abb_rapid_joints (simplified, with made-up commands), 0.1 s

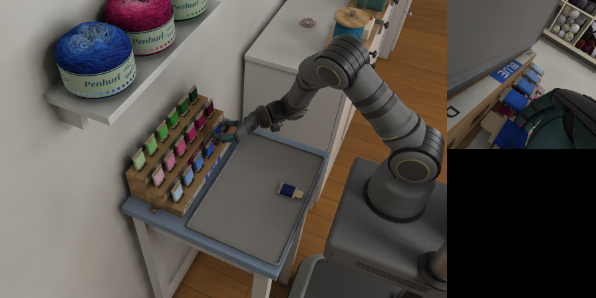R joints 0 44 -26 118 -61 -81 -52, 547 -35 80, 96 1 -29, -1 100 0, 30, tips 12 18 104, 17 61 105, 3 61 105. Torso joints 541. Base. Camera 184 726 922, 28 -61 -74, -91 -42 0
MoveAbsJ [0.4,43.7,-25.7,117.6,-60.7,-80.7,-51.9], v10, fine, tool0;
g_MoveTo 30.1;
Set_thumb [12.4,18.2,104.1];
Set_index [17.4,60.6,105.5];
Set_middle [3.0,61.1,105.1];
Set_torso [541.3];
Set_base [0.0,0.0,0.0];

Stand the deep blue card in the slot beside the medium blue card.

MoveAbsJ [1.2,45.2,-25.3,117.0,-60.6,-82.3,-52.8], v60, fine, tool0;
g_MoveTo 15.3;
Set_thumb [13.4,27.2,102.1];
Set_index [17.2,54.2,104.3];
Set_middle [3.1,57.8,104.2];
Set_base [0.0,-0.1,0.0];
